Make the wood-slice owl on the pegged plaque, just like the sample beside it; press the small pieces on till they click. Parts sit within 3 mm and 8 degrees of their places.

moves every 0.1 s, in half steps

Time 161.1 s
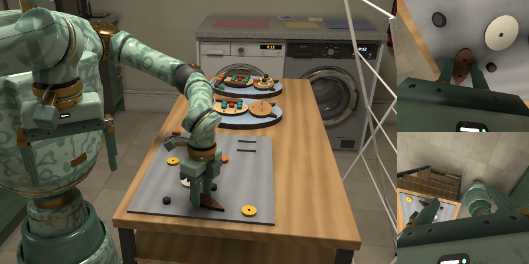C527 R451583375500600500406500465110e381540361 L503644439500600500560500580037e494588510

L498500500500500500490
L500494500500500500490
L500468502500500500490
L500436504500498498500
L502420520500488498500
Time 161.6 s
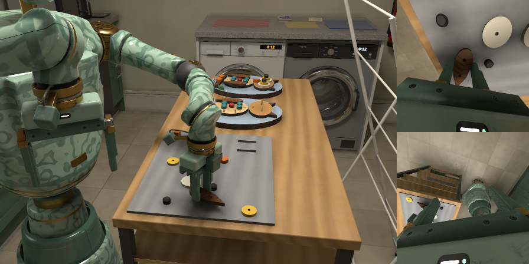C527 R451583375500600500406500465110e381540361 L503637439500600500559500581037e495584511

L507422540500472500500
L513448560500450502500
L518476576502434502500
L518494586502426502500
L518498588502424502500
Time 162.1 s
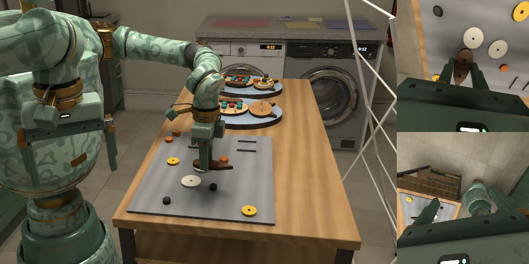C527 R451583375500600500406500465110e381540361 L506626453501600500523500597037e501575527

L520500590502424502500
L520500592500424502500
L520500592500424500500
L520500592502424500500
L518500590502424502500
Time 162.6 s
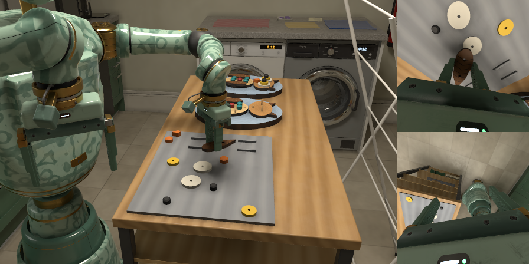C527 R451583375500600500406500465110e381540361 L511626479501600500449501586037e502570550

L518500590500424502500
L520500592500426502500
L520498592502426502500
L518498590502426500500
L518498590502424500500
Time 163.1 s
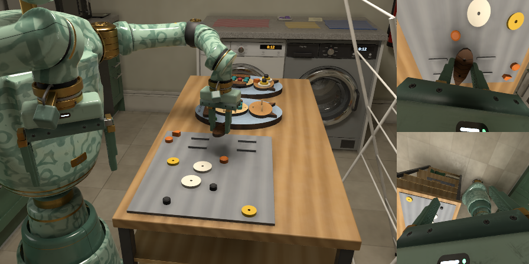C527 R451583375500600500406500465110e381540361 L515626500500600500408500540037e496567572

L518500592500424500500
L518500590500426500500
L520500590500426500500
L520498590502426502500
L518498590502426502500
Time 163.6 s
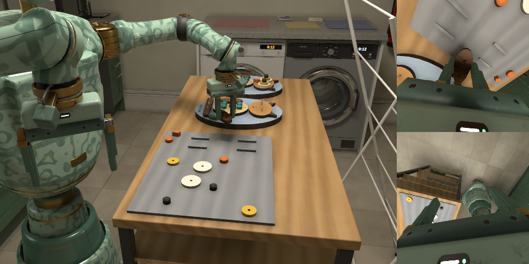C527 R451583375500600500406501465110e381540361 L521626527500600500406500465037e485565589

L518498590500426500500
L518500590500426500500
L518498590500426500500
L518498590502426500500
L518500588502426500500
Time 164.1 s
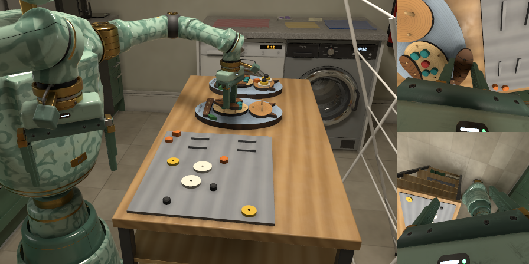C527 R451583375500600500406500465110e381540361 L525626548500600499445499417037e474565600

L516506574500434500500
L511514558500446500500
L507528536502470498500
L502538516
L502528506500500500500
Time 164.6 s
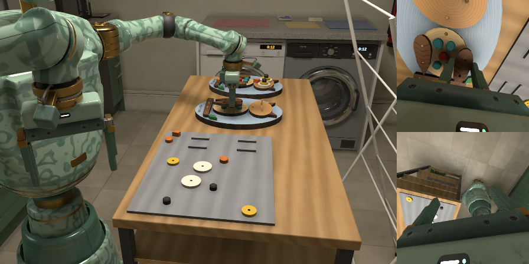C527 R451583375500600500406500465110e381540361 L528632563500600500487500401037e470566603

hold
hold
L498498498
hold
hold
L498500498
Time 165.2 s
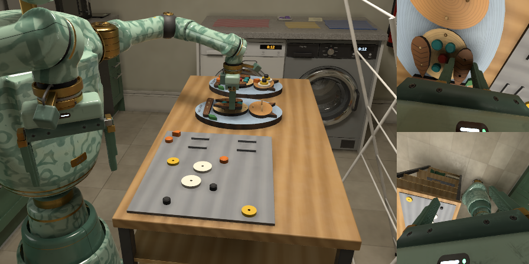C527 R451583375500600500406500465110e381540361 L529633563500600500487500401037e470566603

hold
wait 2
L498500500
L498502500500498500500
L498504500500496500500
L498504500
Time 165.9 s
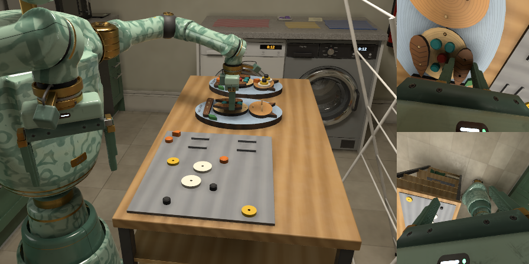C527 R451583375500600500406500465110e381540361 L528634563500600500488500401037e470566603

L498504500500498500500
L498506500
L500508500
L500508500
L500508500
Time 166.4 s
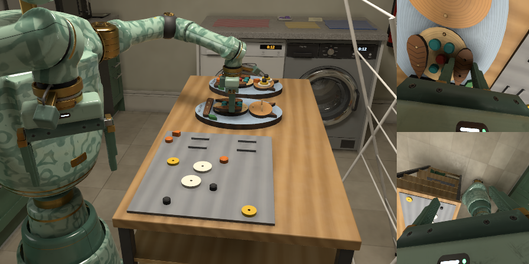C527 R451583375500600500406500465110e381540361 L528636563500600500489500401037e470567603

L498508500
L498508500
L500508500
L500506500
hold
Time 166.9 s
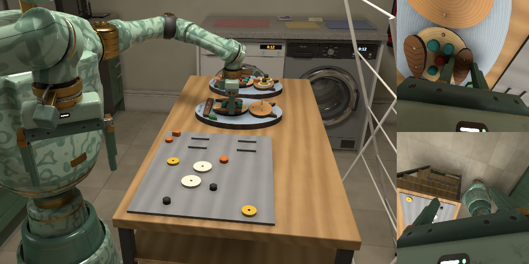C527 R451583375500600500406500465110e381540361 L528637563500600500489500401037e471567603

hold
L500500500
hold
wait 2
L500500500500500500510
L500500500500500500508
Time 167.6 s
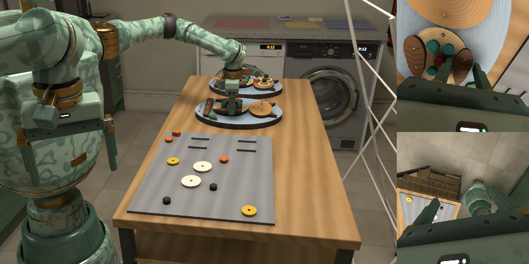C527 R451583375500600500406500465110e381540361 L528638563500600500489500401047e471567603

L500498500
L498474500
L496446494
L493442460
L488456418
